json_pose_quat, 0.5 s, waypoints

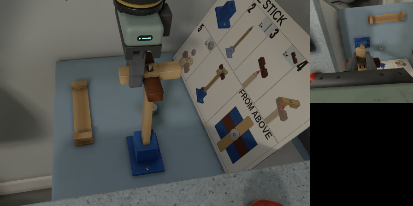R 575 133 252, -4 -1 -100, 0 100 -1, 23. Camera 517 -213 574, 18 64 -75, 98 -21 6
{"arm": {"position": [0.575, 0.133, 0.252], "rotation": [0.018, -0.001, -1.000, 0.004], "gripper": 0.023}}

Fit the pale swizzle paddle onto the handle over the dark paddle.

{"arm": {"position": [0.575, 0.133, 0.245], "rotation": [0.014, -0.001, -1.000, 0.003], "gripper": 0.000}}
